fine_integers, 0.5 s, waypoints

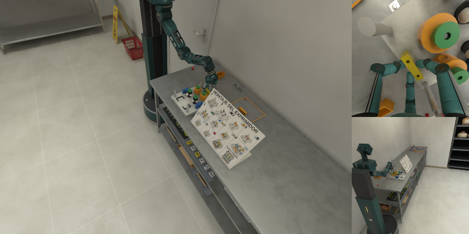R 683 43 62, -1 -7 -100, -89 -45 4, 25, tips 0 -21 152, 20 11 152, -16 9 151. Base. Camera 1376 -753 1005, -50 36 -79, 54 84 3
68315,4345,6208,26176,-16180,504,2501,0,-2061,15171,1977,1141,15219,-1643,949,15129,0,0,0

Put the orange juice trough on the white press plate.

67749,5309,8708,26235,-16182,447,5756,0,-3950,15240,3399,1977,15230,-3404,2001,15211,17,0,4
